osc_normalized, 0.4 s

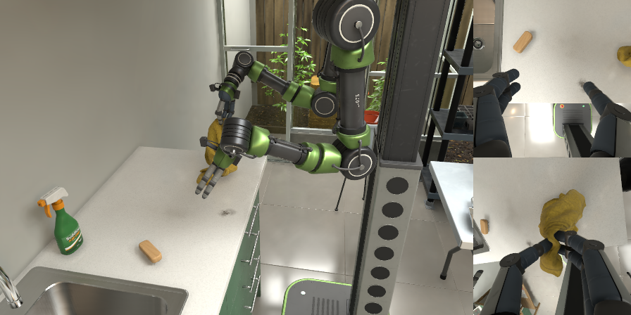R 494 -119 382, 21 26 -94, -22 -93 -30, 0, tips 0 -5 141, 12 8 144, -12 8 144. L 429 261 364, 50 0 -87, -8 -100 -4, 101, tips 0 59 146, 12 -58 147, -12 -58 147. Base. Camera 104 1168 994, 22 -84 -50, -97 -23 -5

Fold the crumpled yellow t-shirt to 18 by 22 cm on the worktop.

[0.124, 0.025, 0.340, 0.097, -0.120, 0.068, 1.00, 0.000, 0.000, 0.000, 0.000, 0.000, 0.000, 0.000, 0.000, 0.000, 0.000, 0.000, 0.000, 0.000, 0.000, 0.000, -0.60, 0.000, 0.000, 0.000, 0.000, 0.000, 0.000, 0.000, 0.000, 0.000, 0.000, 0.000, 0.000]
